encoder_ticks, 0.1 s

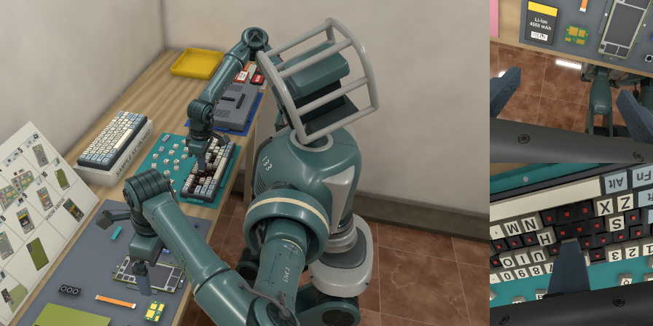R joints 124 41 -126 125 -75 67 73, 359 -162 42, 1 -1 -100, 0 100 -1, 0. L joints 10 111 18 125 -57 99 -141, 287 344 205, 0 0 -100, 0 -100 0, 110. Torso joints 263. Base. Camera 35 795 887, 14 -76 -64, -97 -22 4
3462,2516,617,3471,1194,2811,2880,0,2158,3310,2250,3466,1402,3177,443,110,263,0,0,2048

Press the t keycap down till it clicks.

3465,2521,619,3471,1203,2815,2873,0,2158,3313,2252,3464,1405,3178,443,110,262,0,0,2048
